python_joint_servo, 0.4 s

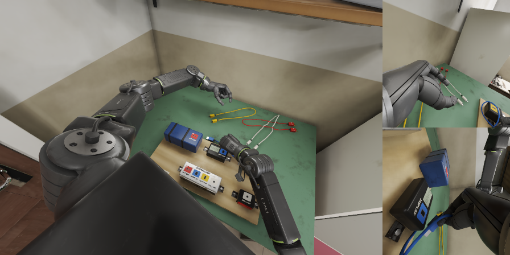R joints 20 7 -50 97 -145 44 122, 456 144 81, 58 28 -77, -13 96 25, 0, tips 10 44 99, 17 23 96, 5 39 55, -8 36 47, -18 35 43. L joints 57 47 -63 53 144 -67 -28, 582 241 181, -33 -80 -50, -90 42 -9, 15, tips 13 -20 105, 13 -59 105, 5 -36 62, -8 -34 55, -18 -33 49. Torso joints 774. Base. Head 40 53. Camera 108 49 635, 46 39 -80, 65 -76 0
right.servo_j([0.353, 0.114, -0.872, 1.697, -2.526, 0.767, 2.122])
right.gripper.move(0.000)
right.move_thumb(0.010, 0.044, 0.099)
right.move_index(0.017, 0.023, 0.096)
right.move_middle(0.005, 0.039, 0.055)
right.move_ring(-0.008, 0.036, 0.047)
right.move_little(-0.018, 0.035, 0.043)
left.servo_j([0.991, 0.813, -1.092, 0.929, 2.508, -1.167, -0.480])
left.gripper.move(0.015)
left.move_thumb(0.013, -0.020, 0.105)
left.move_index(0.013, -0.059, 0.105)
left.move_middle(0.005, -0.036, 0.062)
left.move_ring(-0.008, -0.034, 0.055)
left.move_little(-0.018, -0.033, 0.049)
torso.move(0.774)
base.move(0.000, 0.000, 0.000)
head.move(0.703, 0.928)

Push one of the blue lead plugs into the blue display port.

right.servo_j([0.756, -0.079, -1.006, 1.052, -2.140, 0.746, 2.067])
right.move_thumb(0.014, 0.049, 0.098)
right.move_index(0.018, 0.021, 0.095)
right.move_middle(0.005, 0.038, 0.054)
right.move_ring(-0.008, 0.035, 0.047)
left.servo_j([0.988, 0.817, -1.092, 0.939, 2.509, -1.163, -0.479])
left.move_thumb(0.013, -0.019, 0.105)
left.move_ring(-0.009, -0.034, 0.055)
